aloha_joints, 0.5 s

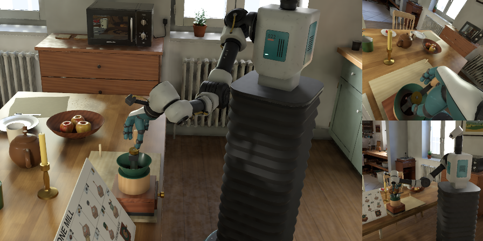R joints 44 -7 59 -45 -110 114, 561 -287 267, 20 -9 -98, -47 -88 -1, 60, tips 15 10 125, 24 84 125, 6 84 125, -10 40 66, -22 39 60. Torso joints 458. Base. Camera 1534 464 902, -79 -46 -41, -52 85 4
[0.776, -0.120, 1.028, -0.779, -1.918, 1.990, 0.62, 0.015, 0.010, 0.125, 0.024, 0.084, 0.125, 0.006, 0.084, 0.125, -0.010, 0.040, 0.066, -0.022, 0.039, 0.060, 0.458, 0.000, 0.000, 0.000]

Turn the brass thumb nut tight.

[0.466, -0.095, 1.662, -0.852, -1.762, 1.678, 0.63, 0.015, 0.009, 0.125, 0.024, 0.084, 0.125, 0.006, 0.085, 0.125, -0.010, 0.040, 0.066, -0.022, 0.039, 0.059, 0.458, 0.000, 0.000, 0.000]
